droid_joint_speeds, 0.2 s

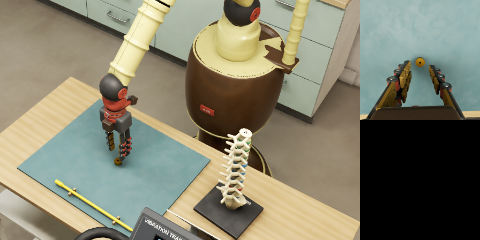R joints 9 23 34 83 0 41 -9, 621 -92 83, -2 0 -100, 0 -100 0, 42. Torso joints 193. Base. Camera 1500 678 1417, -60 -37 -72, -57 82 5

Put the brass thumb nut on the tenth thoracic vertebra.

[0.02, 0.05, 0.02, -0.02, 0.00, -0.06, -0.01, 0.69, 0.000, 0.000, 0.000, 0.00]
